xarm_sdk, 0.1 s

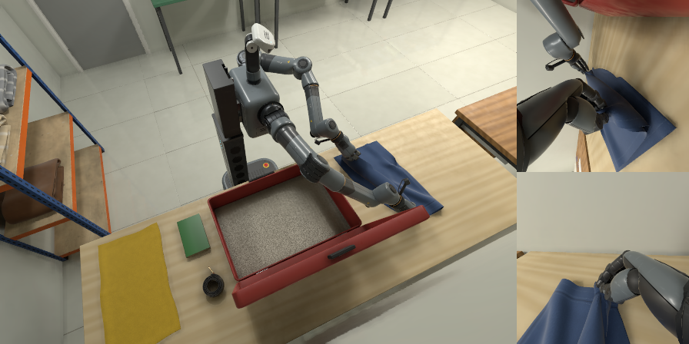R 539 -755 64, 72 4 -69, 5 -100 0, 0, tips 16 53 118, 24 56 124, 6 58 124, -13 53 121. L 422 -383 86, 66 3 -75, -4 100 0, 0, tips 18 -46 120, 25 -63 125, 6 -60 125, -13 -54 121. Base. Camera -262 -944 1172, 16 51 -85, 93 -36 -4
right.set_servo_cartesian([539.2, -754.7, 64.3, 179.9, -46.5, 3.1])
right.set_gripper_position(0)
right.move_thumb(16.0, 52.8, 118.3)
right.move_index(24.3, 55.5, 123.6)
right.move_middle(5.6, 58.2, 124.3)
right.move_ring(-13.1, 52.7, 120.6)
left.set_servo_cartesian([422.0, -382.7, 86.1, 180.0, 41.0, -177.8])
left.set_gripper_position(0)
left.move_thumb(18.4, -46.3, 120.3)
left.move_index(24.9, -62.7, 125.3)
left.move_middle(5.6, -60.4, 124.6)
left.move_ring(-13.2, -54.3, 120.8)
base.move(0.0, 0.0, 0.0)

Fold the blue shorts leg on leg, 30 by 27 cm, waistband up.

right.set_servo_cartesian([540.1, -755.3, 60.9, 180.1, -51.4, 3.0])
right.move_thumb(21.0, 69.4, 108.7)
right.move_index(23.3, 39.9, 116.6)
right.move_middle(5.6, 49.2, 120.1)
right.move_ring(-13.2, 52.6, 120.6)
left.set_servo_cartesian([421.4, -382.1, 73.2, 180.3, 41.5, -177.6])
left.move_thumb(21.4, -68.3, 108.4)
left.move_index(22.9, -42.0, 116.9)
left.move_middle(5.6, -50.6, 120.3)
left.move_ring(-13.3, -54.7, 120.8)
base.move(-0.1, 0.0, 0.0)
